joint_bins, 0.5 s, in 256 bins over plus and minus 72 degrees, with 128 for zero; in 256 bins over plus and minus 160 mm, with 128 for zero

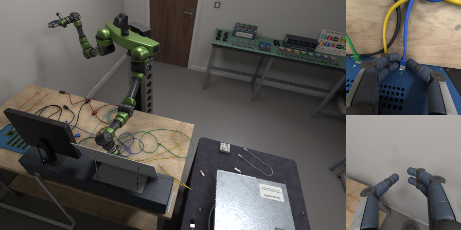R joints 91 54 113 90 -102 87, 285 -744 1301, 74 -62 -27, -64 -77 0, 18, tips 0 -18 145, 12 17 147, -12 17 147. L joints 27 57 51 -33 -97 -97, 692 586 893, 18 -4 -98, -41 90 -11, 16, tips 0 16 144, 12 -17 146, -12 -17 147. Torso joints 480. Base. Camera 1038 1270 2107, -58 -41 -70, -64 76 8

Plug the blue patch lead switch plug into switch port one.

128 128 128 128 128 128 36 128 128 128 128 128 128 128 128 128 127 116 150 127 134 109 37 128 130 129 128 127 128 128 127 128 128 128 128 128
